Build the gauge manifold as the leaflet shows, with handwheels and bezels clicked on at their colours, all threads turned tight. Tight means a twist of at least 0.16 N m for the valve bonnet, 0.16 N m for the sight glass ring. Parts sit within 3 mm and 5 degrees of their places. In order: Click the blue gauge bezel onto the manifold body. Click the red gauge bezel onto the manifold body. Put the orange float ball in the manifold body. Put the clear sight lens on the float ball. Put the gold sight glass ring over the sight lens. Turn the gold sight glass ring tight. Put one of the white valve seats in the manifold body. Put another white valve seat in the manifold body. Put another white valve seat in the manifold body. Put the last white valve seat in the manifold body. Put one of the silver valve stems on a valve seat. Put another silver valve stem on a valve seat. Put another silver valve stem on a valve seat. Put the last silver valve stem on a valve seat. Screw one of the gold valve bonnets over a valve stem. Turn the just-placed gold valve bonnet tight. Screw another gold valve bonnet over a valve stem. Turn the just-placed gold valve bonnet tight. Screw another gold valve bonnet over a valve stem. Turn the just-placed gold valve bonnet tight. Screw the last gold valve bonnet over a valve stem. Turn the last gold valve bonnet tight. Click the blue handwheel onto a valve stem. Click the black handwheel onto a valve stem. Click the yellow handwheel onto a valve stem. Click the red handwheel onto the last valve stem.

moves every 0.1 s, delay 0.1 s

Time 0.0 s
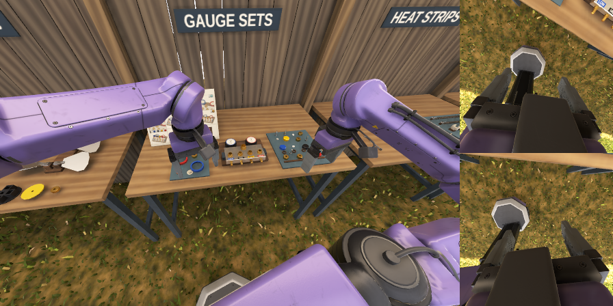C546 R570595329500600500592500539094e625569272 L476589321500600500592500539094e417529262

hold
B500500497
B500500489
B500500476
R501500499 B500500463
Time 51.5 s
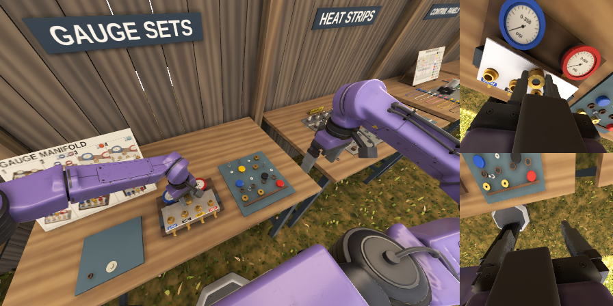C546 R570595329500600500592500539094e624569273 L456646325500600500583500556032e403555271

L500501500500561500500
L500501500500543500500
hold
L500501500500507500500
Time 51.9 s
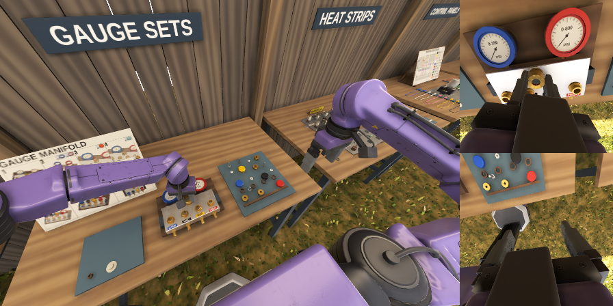C546 R570595329500600500592500539094e624569273 L456646325500600500600500502032e403555271

hold
hold
L500501500500500500510
L500501500500500500509
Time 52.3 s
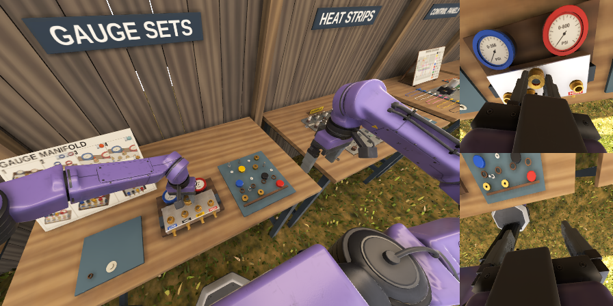C546 R570595329500600500592500539094e624569273 L456646325500600500600500501041e403555271

hold
hold
L500500500500497500500
L500500500500479500500
L500500500500457500500
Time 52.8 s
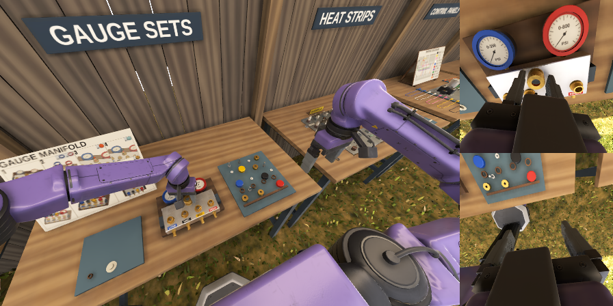C546 R570595329500600500592500539094e624569273 L456646325500600500600500503041e403556271

L500500500500441500500
L499499499500436500500
L499499499500435500500e501498500
L500499500500435500500
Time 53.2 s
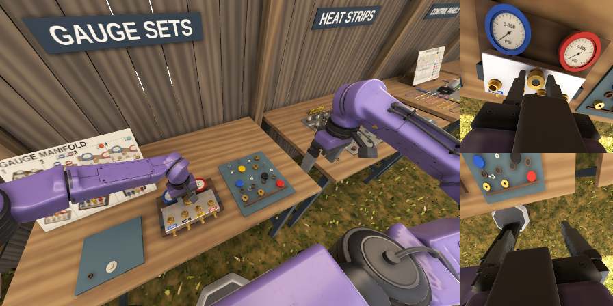C546 R570595329500600500592500539094e624569273 L456646325500600500576500565041e403556270

L500500500500435500500
L500500500500436500500
L500500500500436500500
L500500500500435500500
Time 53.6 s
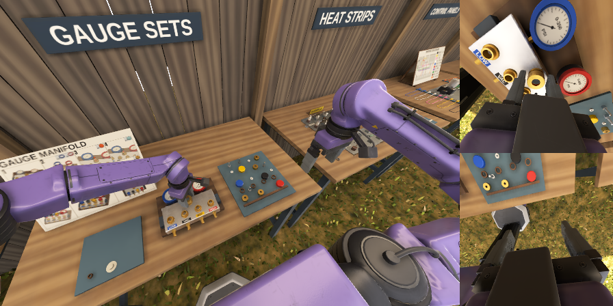C546 R570595329500600500592500539094e624569273 L456646325500600500507500600041e403556271

L500500500500435500500
L500500500500435500500
L500499500501435500500
L500499500501435500500
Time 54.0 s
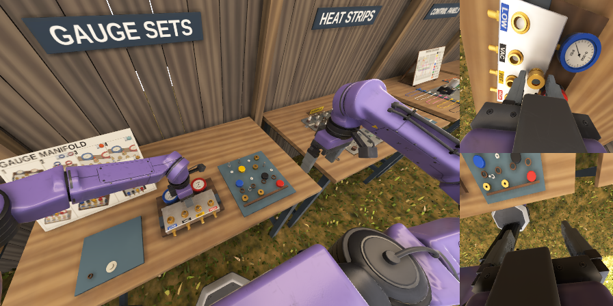C546 R570595329500600500592500539094e624569273 L456646325500600500435500576041e403557271

L500499499500435500500
L500500499500435500500
L499500500500435500500e500500500
L500501500500436500500
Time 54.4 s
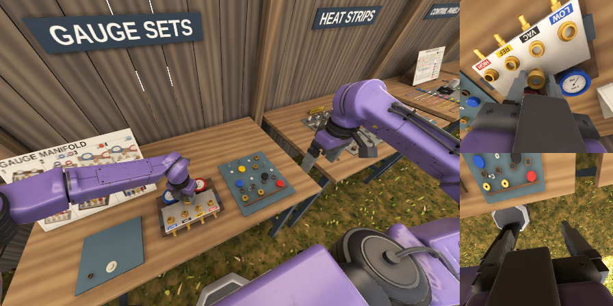C546 R570595329500600500592500539094e624569273 L456646325500600500400500507041e402558270

L500500500500436500500
L500500500500436500500
L499500500500435500500
L500500500500435500500
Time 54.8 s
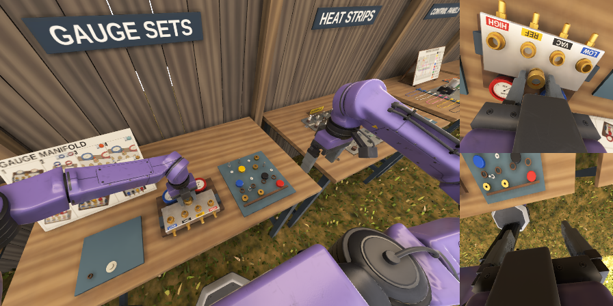C546 R570595329500600500592500539094e624569273 L456646325500600500424500435041e402558270

L500500500500435500500
L500500500500435500500
L500500500500435500500
L500500500500435500500e500500500
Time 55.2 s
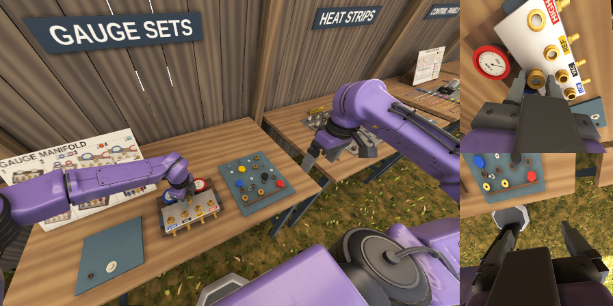C546 R570595329500600500592500539094e624569273 L456646325500600500493500400041e401560270

L500500499500435500500
L500500500500438500500
L500500499500452500500
L500500500500467500500
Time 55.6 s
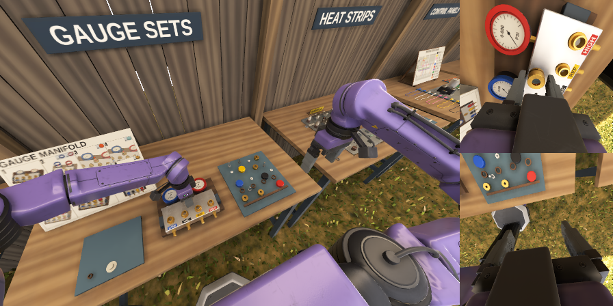C546 R570595329500600500592500539094e624569273 L456646325500600500565500424041e401560270

L503500498500480500500e491526499
Re500500500 L502500499500483500500e482558495
L499500500500483499500e482573492
L496500501500482500500e489571490
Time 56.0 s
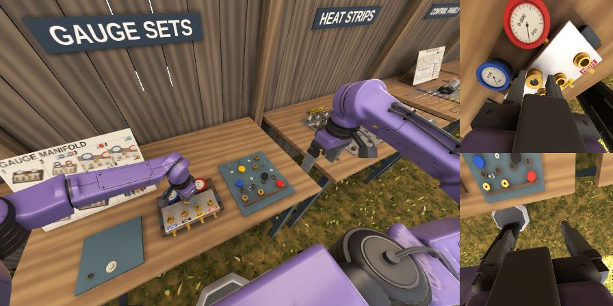C546 R570595329500600500592500539094e624569273 L457646325500600500583500444041e396574269

L497501501500483500500e498560491
L499501500500485500500e503547493
hold
hold
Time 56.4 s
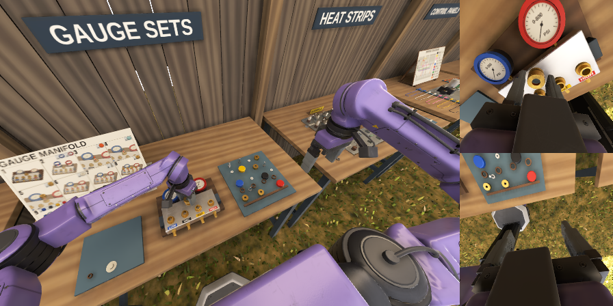C546 R570595329500600500592500539094e625569273 L456646325500600500593500462041e396592266

hold
hold
L500500500500500500460
hold
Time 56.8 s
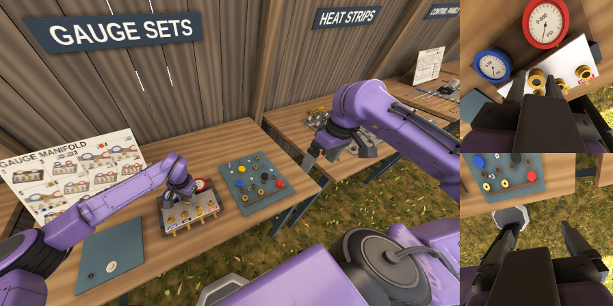C546 R570595329500600500592500539094e625569272 L456646325500600500593500464038e396592266

hold
hold
L500500500500510500500
L500500500500530500500
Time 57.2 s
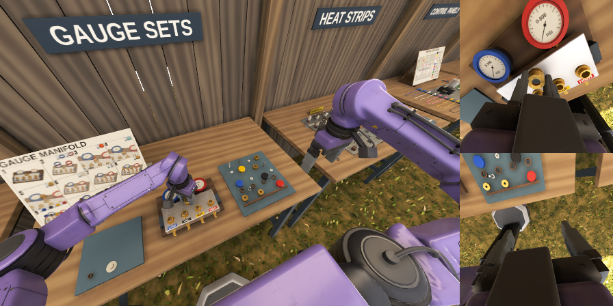C546 R570595329500600500592500539094e624569273 L456646325500600500592500462031e396592266

L500500500500550500500
L500500500500562500500
L500500500500565500500
L500500500500565500500
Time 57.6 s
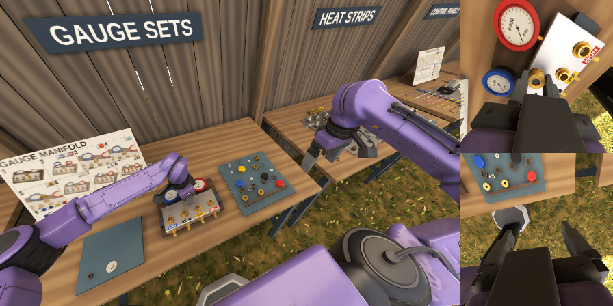C546 R570595329500600500592500539094e625569273 L456646325500600500549500413031e396587267

L500500500501565500500
L500500500501564500500
L500500500500565500500
L500500500500565500500
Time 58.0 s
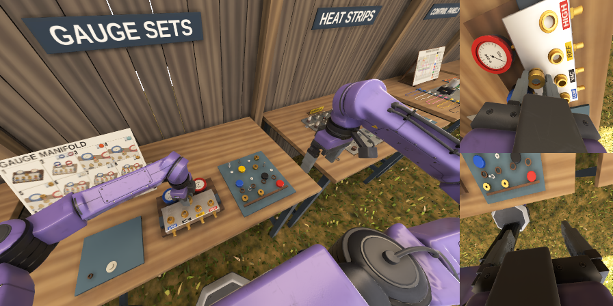C546 R570595329500600500592500539094e625569272 L456646325500600500474500404031e396581268

L500500500500565500500
L500500500500565500500
L500500500500565500500e501492501
L500500500500565500500
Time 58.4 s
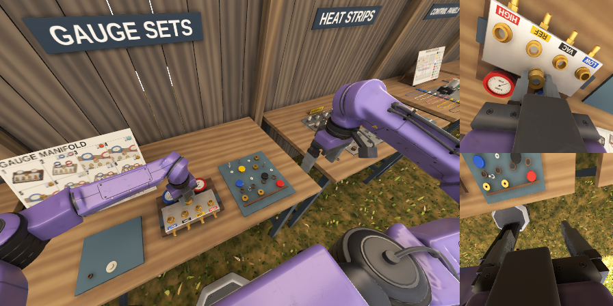C546 R570595329500600500592500539094e624569273 L456646325500600500413500451031e396577269

L500500500500564500500
L500500500500564500500
L500500500500565500500
L500500500500565500500
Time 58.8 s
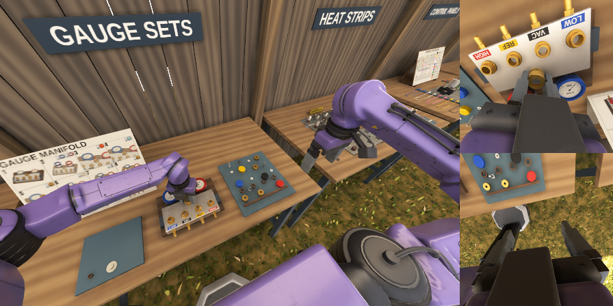C546 R570595329500600500592500539094e625569272 L456647325500600500404500527031e397573269

L500500500500565500500
L500500500500565500500
L499500500500565500500
L499500500500565500500
